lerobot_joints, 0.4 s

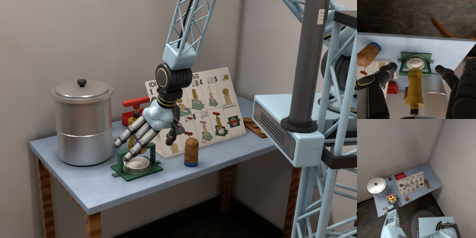R joints -93 39 -26 129 51 2 -91, 309 508 144, 31 15 -94, -43 90 1, 99, tips 0 -62 176, 30 122 159, 0 60 178, -30 124 157. Torso joints 560. Camera -955 686 768, 90 -18 -38, -19 -98 3
{"j1.pos": -93.4, "j2.pos": 39.5, "j3.pos": -26.2, "j4.pos": 128.5, "j5.pos": 50.5, "j6.pos": 1.7, "j7.pos": -91.3, "grip.pos": 65, "thumb_x.pos": 0.0, "thumb_y.pos": -62.0, "thumb_z.pos": 176.1, "index_x.pos": 30.3, "index_y.pos": 121.9, "index_z.pos": 159.5, "middle_x.pos": 0.0, "middle_y.pos": 59.9, "middle_z.pos": 177.9, "ring_x.pos": -30.3, "ring_y.pos": 124.3, "ring_z.pos": 156.9, "t1.pos": 560.2}

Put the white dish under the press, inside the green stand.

{"done": true}
